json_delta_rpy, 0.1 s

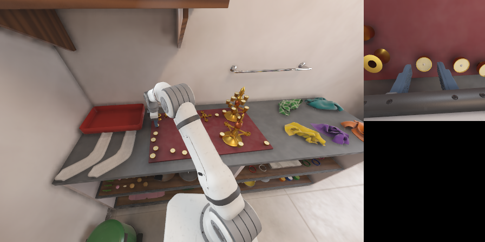R 618 353 63, 0 0 -100, -98 -17 0, 46. Base. Camera 5 152 691, 71 2 -70, 3 -100 0

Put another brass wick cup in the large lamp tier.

{"arm": {"position": {"x": 1.0, "y": -0.1, "z": -8.9}}}
